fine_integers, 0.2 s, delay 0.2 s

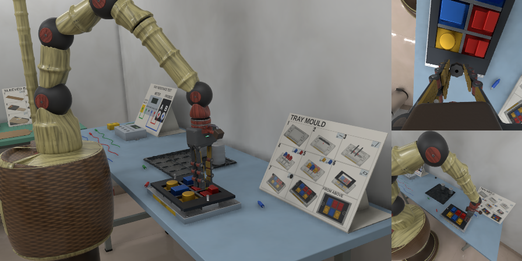R 442 -359 910, -1 0 -100, 94 35 -1, 31. Base. Camera -35 -1548 1376, 35 91 -23, 92 -37 -7
44232,-35948,91010,-17888,-25748,149,3064,0,0,0

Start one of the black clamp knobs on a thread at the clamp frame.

44347,-36700,90349,-17894,-25758,144,2040,1,4,0
